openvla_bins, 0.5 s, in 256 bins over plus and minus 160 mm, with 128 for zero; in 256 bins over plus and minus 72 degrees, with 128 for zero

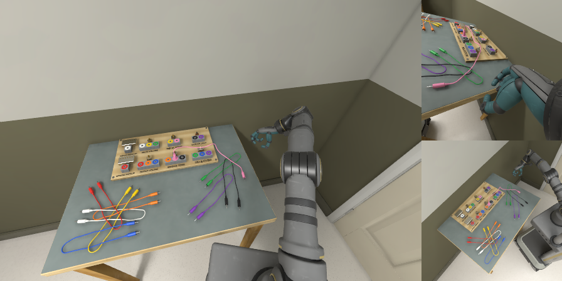R 214 25 783, -26 87 41, -78 -44 44, 14, tips 14 20 91, 14 58 92, 5 36 63. Base. Camera 654, 0 -70 -71

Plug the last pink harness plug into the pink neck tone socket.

98 179 120 128 93 93 30 128 128 128 128 127 128 128 128 127 128 128 128
